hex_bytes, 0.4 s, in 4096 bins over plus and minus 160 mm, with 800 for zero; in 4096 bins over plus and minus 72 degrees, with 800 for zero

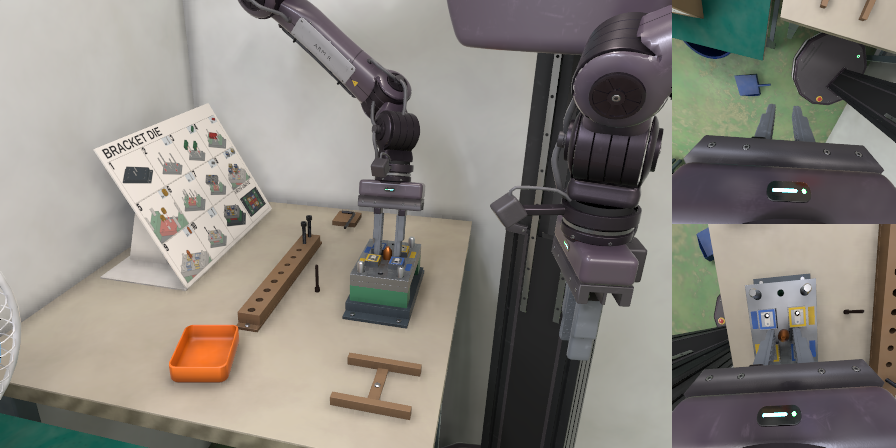R 88 440 909, -7 95 -29, -96 1 27, 25. L 247 347 496, -1 100 0, 14 0 99, 24. Camera 531, 0 39 92, 100 1 0

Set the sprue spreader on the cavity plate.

8057F67EC800800800C6F800800800800800800C7F
